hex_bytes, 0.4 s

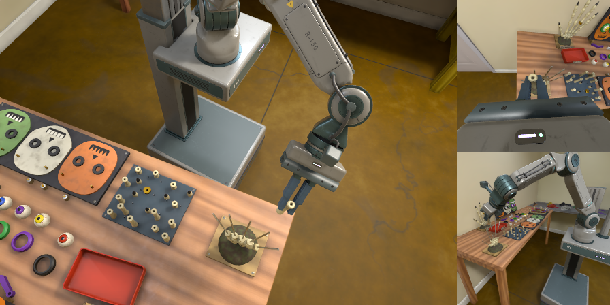R 136 599 206, -41 69 -60, -90 -21 37, 11. Base. Camera 871, 3 88 48, 100 -3 0

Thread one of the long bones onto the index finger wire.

8C480C8AE800800800FFF800800800
